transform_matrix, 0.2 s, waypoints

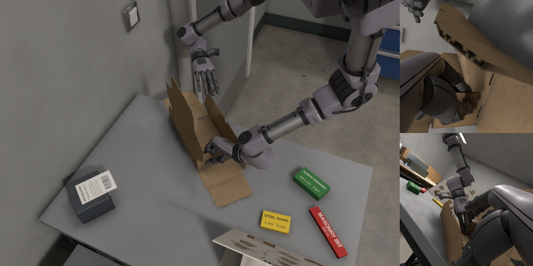R 226 -213 83, -1 67 -74, -2 74 67, 96, tips 15 -12 123, 26 106 124, 5 106 125, -16 106 122, -40 102 103. L 304 49 23, 71 -2 -70, -10 99 -13, 0, tips 11 -39 123, 21 -53 125, 5 -50 124, -12 -44 55, -28 -41 51. Base. Camera 424 706 1012, -9 -62 -78, -98 21 -5
right matrix: -1.000 -0.019 -0.006 0.226 -0.018 0.738 0.674 -0.213 -0.008 0.674 -0.738 0.083; gripper: 0.096; thumb: 0.015 -0.012 0.123; index: 0.026 0.106 0.124; middle: 0.005 0.106 0.125; ring: -0.016 0.106 0.122; little: -0.040 0.102 0.103
left matrix: -0.697 -0.098 0.710 0.304 -0.161 0.987 -0.022 0.049 -0.698 -0.129 -0.704 0.023; gripper: 0.000; thumb: 0.011 -0.039 0.123; index: 0.021 -0.053 0.125; middle: 0.005 -0.050 0.124; ring: -0.012 -0.044 0.055; little: -0.028 -0.041 0.051
base: 0.000 0.000 0.000

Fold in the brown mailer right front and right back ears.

right matrix: -1.000 -0.019 -0.006 0.225 -0.018 0.738 0.674 -0.199 -0.008 0.674 -0.739 0.074; thumb: 0.016 -0.013 0.123; index: 0.026 0.105 0.124; little: -0.039 0.102 0.104
left matrix: -0.718 -0.092 0.689 0.304 -0.157 0.987 -0.032 0.048 -0.678 -0.132 -0.724 0.008; thumb: 0.021 -0.076 0.104; index: 0.019 -0.032 0.115; middle: 0.005 -0.034 0.114; ring: -0.012 -0.043 0.056; little: -0.028 -0.041 0.050
